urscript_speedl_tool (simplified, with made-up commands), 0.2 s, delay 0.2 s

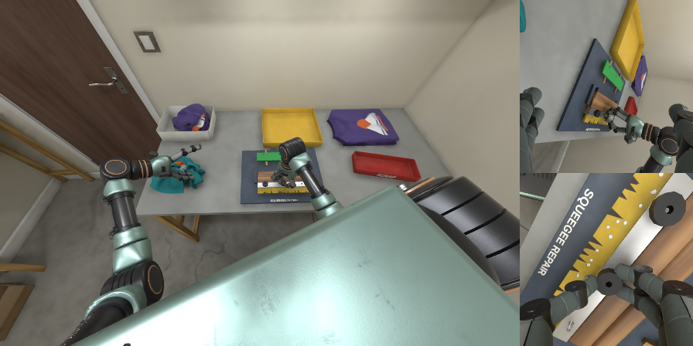R 112 695 384, 0 100 0, -64 1 76, 15, tips 0 -16 145, 12 16 146, -12 17 146. L -256 545 389, 70 50 51, 41 -86 30, 126, tips 0 75 145, 12 -74 147, -12 -74 147. Base. Camera 1554, 0 85 53, 100 0 0

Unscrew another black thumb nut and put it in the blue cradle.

right: speedl(in_tool([-0.003, 0.002, 0.000, 0.00, -0.01, -2.15]), a=5)
right: rq_move(254)
right: set_thumb([0.000, 0.000, 0.000])
right: set_index([0.000, 0.000, 0.000])
right: set_middle([0.000, 0.000, 0.000])
left: speedl(in_tool([0.000, 0.000, 0.000, 0.00, 0.00, 0.00]), a=5)
left: rq_move(0)
left: set_thumb([0.000, 0.000, 0.000])
left: set_index([0.000, 0.000, 0.000])
left: set_middle([0.000, 0.000, 0.000])
set_base([0.000, 0.000, 0.00])
